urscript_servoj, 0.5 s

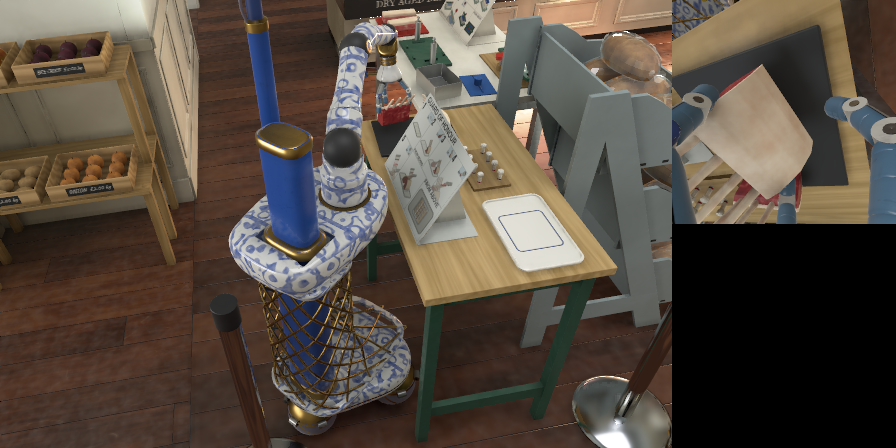R joints -32 57 -19 57 9 77 20, 595 202 106, -10 -16 -98, 99 -6 -10, 106, tips 0 -69 147, 41 24 148, -55 36 147. Torso joints 582. Base. Camera -966 -855 1182, 56 49 -66, 63 -78 -5
servoj([-0.5588, 0.9877, -0.3265, 0.9977, 0.1616, 1.3423, 0.3573])
rq_move(65)
set_thumb([0.000, -0.069, 0.147])
set_index([0.041, 0.024, 0.148])
set_middle([-0.055, 0.036, 0.147])
set_torso([0.582])
set_base([0.000, 0.000, 0.0000])

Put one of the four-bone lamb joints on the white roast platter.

servoj([-0.5586, 0.9826, -0.3278, 0.9832, 0.1579, 1.3665, 0.3584])
rq_move(91)
set_thumb([0.000, -0.060, 0.149])
set_middle([-0.045, 0.020, 0.148])
